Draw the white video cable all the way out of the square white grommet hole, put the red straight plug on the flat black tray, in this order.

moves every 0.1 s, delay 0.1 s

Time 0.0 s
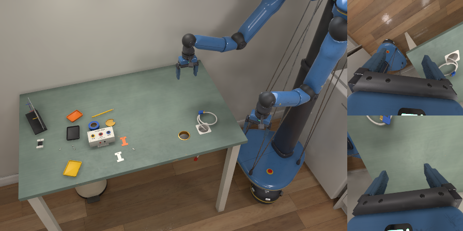C547 R520806608497600495406496467094e594767640 L604819514494600498408495539094e673785553

hold
B500502499
B501507495
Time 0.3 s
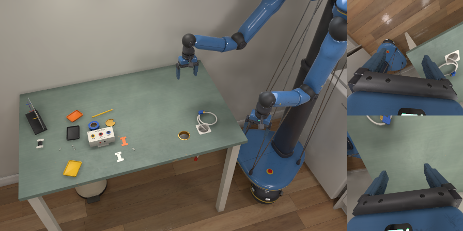C547 R520806608497600495406496468094e594767640 L604819514494600498408495539094e673785553

B503515490
B504523485
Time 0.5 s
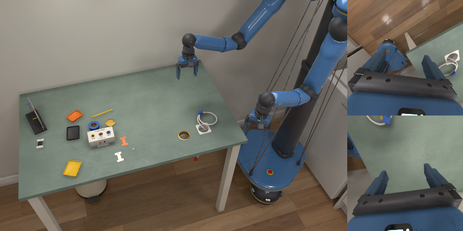C547 R521806609497600495405496469094e595767638 L602819513494600497409496541094e673785550

B505530481
B506536477
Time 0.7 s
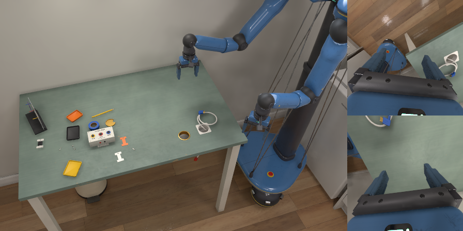C547 R522806607497600495404496472094e597767634 L601819508494600498410496544094e672785544

B508542473
B509548469
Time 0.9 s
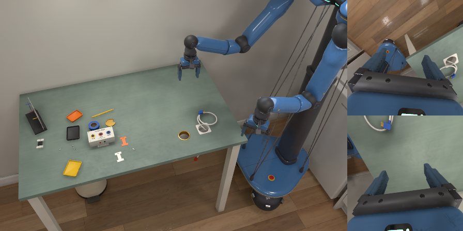C547 R524806603497600495403496477094e599767629 L598819500494600498413495548094e671785535

B510552466
B511556462
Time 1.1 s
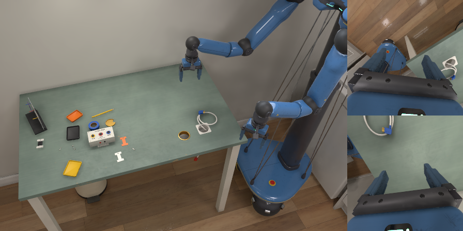C547 R526806600497600495402496482094e602767621 L594819494494600498415495553094e669785525

B511560460
B512563459
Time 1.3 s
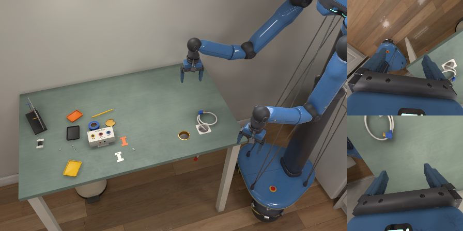C547 R527806597497600495401496487094e605767613 L590819488493600499418495557094e666785512

B513565458
B513566457
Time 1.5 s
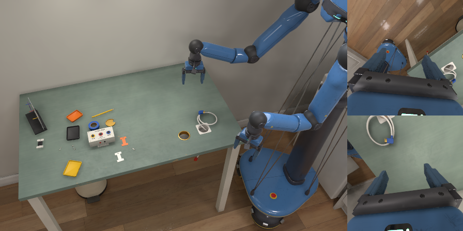C547 R529806592496600496400496495094e608767604 L583819477493600499423495564094e661785499

B513566456
B513565456
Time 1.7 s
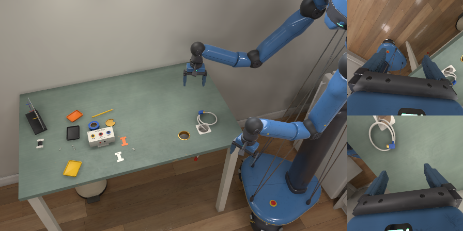C547 R530806588496600496400496500094e610767594 L578819471493600500426495567094e656785486

B513564457
B512562459
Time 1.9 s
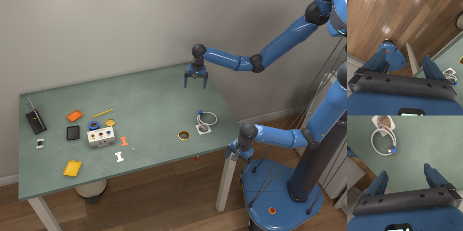C547 R532806583496600497400496509094e611767585 L569819463493600500432495573094e650785474

B511559462
B510555464
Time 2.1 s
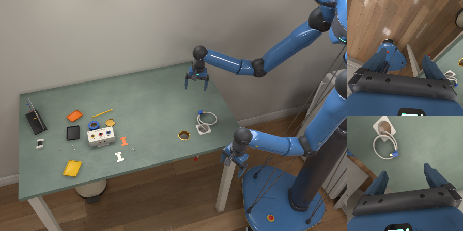C547 R532806580496600497401496513094e612767576 L564819458493600501435495576094e644785463

B509551466
B508546470
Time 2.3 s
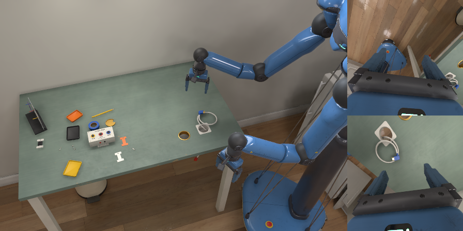C547 R533806576495600497402496520094e612767568 L557819452494600501441495580094e638785454

B507540474
B506533478
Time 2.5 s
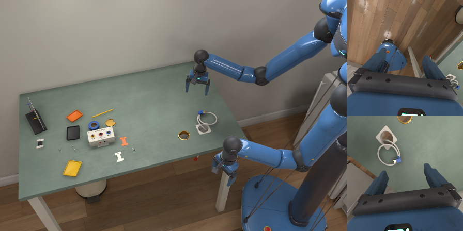C547 R533806574495600497403496522094e612767562 L553819449494600501443495582094e633785446

B505527482
R501500502 L501499502 B504520487
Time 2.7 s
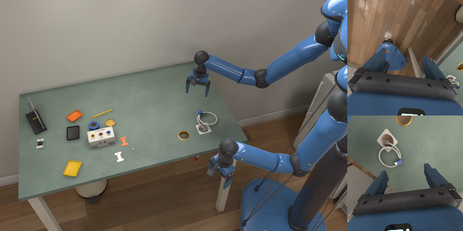C547 R533806572495600498403496526094e612767558 L549819446494600502446495584094e630785442

B502512492
B500505497
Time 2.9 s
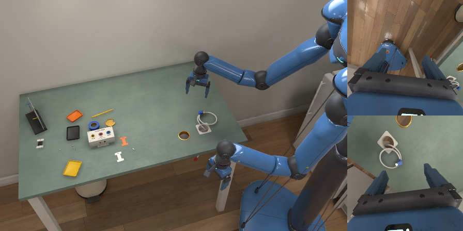C547 R533806571495600498404496527094e611767556 L548819446494600502447495584094e628785440

hold
hold
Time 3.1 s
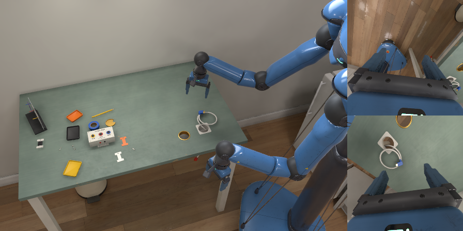C547 R533806571495600497404496527094e612767556 L548819446494600502447495584094e628785439

hold
hold
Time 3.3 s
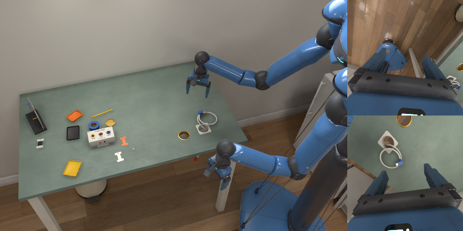C547 R534806572495600497404496527094e612767556 L549819446493600501447495584094e628785439

hold
hold
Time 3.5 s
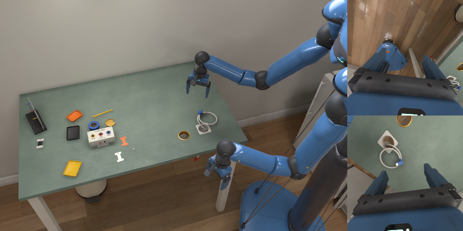C547 R533806571495600497404496527094e612767556 L548819446494600501447495584094e628785439

hold
hold
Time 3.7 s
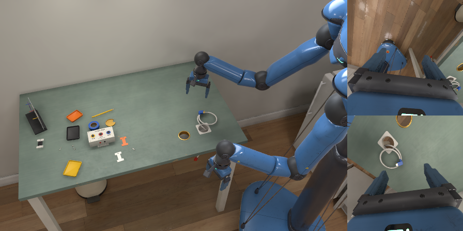C547 R533806571495600497404496527094e612767556 L548819446494600502447495584094e628785439

hold
R502499502498501501500 L500499506502493500500
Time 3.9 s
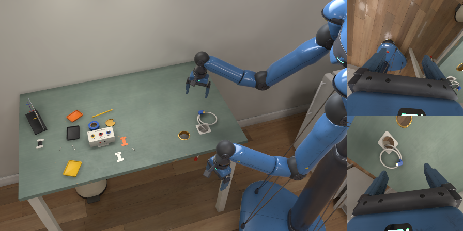C547 R533806571495600497404496527094e612767556 L548819446494600501447495584094e628785439

R503498503497501503500 L499500513504485501500
R504496506495502505500 L499500521507475501500
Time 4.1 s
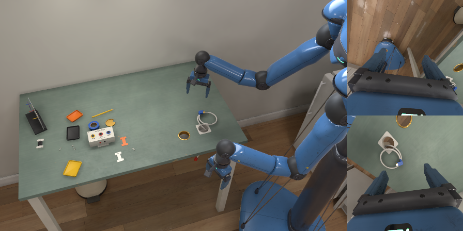C547 R534805572492600494404494528094e613768556 L548819450492600505434491574094e628785440

R506495508492503507500 L499499529509466500500
R507495509491503507500 L499499533510462499500
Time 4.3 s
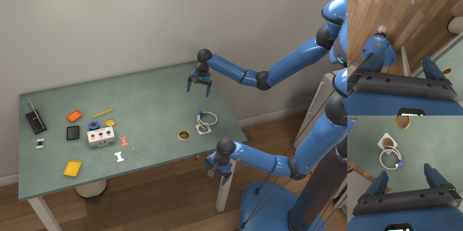C547 R536804574486598488405491531094e616770558 L548819457491599510416487552094e628785440

R507494509491503507500 L499499533512461498500
R507494509491504507500 L499499533512461497500
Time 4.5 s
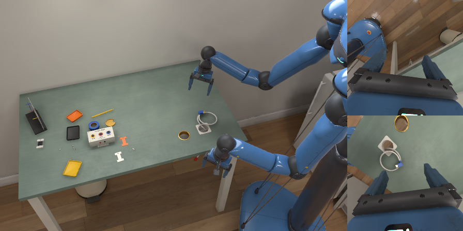C547 R537803576482597483406488533094e619771560 L547819462489598514406485531094e629786441

R506494509491504507500 L498499532512461496500
R506495508491503506500 L498499532513462494500
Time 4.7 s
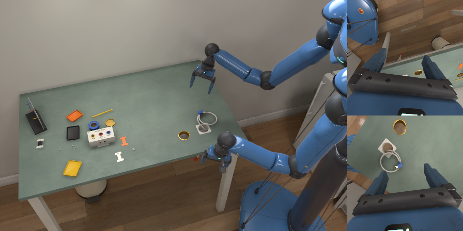C547 R538802578475594476409485538094e622773562 L547819472487597520401488493094e629786441

R506494508490503506500 L498499532514462493500
R507494509490504506500 L498498532514461492500
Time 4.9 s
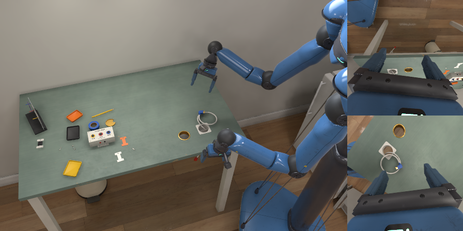C547 R539801579471591471410484540094e624774564 L547819477486596525405494470094e629785442

R507494509490504506500 L499498532514461491500
R507493509490504506500 L499498532514461490500
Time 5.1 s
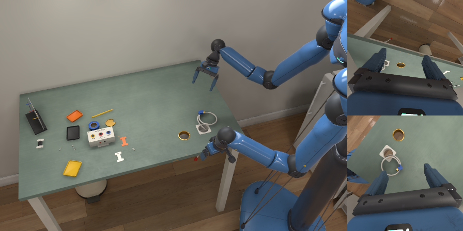C547 R541799581466587465412483544094e627775565 L546818484484594530418504443094e629785442

R507493509490503506500 L499499532515462489500
R507494509490503506500 L499498532516462488500
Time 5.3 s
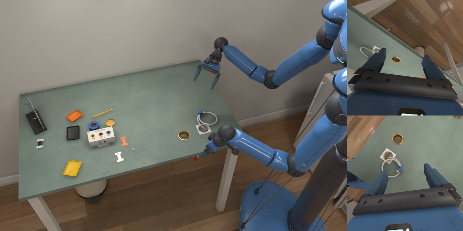C547 R543798584461583459414483548094e629775567 L546818492482592536439518423094e629785443

R507494509490504506500 L498498532516462486500
R506493510490504505500 L498498532516463485500
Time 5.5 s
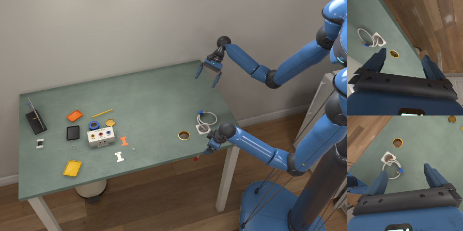C547 R544796586456577454416483552094e632776568 L546818499480589541466533412094e628785444

R507493509490503505500 L498498532517463484500
R507493509489503505500 L499499532517463482500
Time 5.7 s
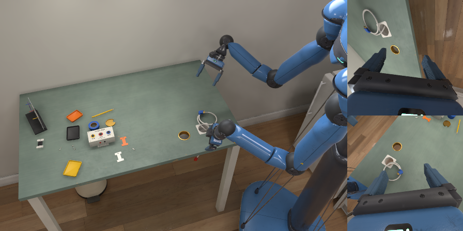C547 R545795588452572450418484555094e633776569 L545817506478586546497547412094e628785445

R507493509489503505500 L499498531518464481500
R507493510489503505500 L499498531518464481500
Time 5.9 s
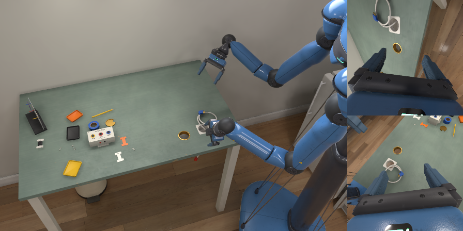C547 R547793590448565445420485558094e635776571 L545817513477583551528556422094e627785446

R507493509489503505500 L499498532518464479500
R507492509489503504500 L499498532519465478500
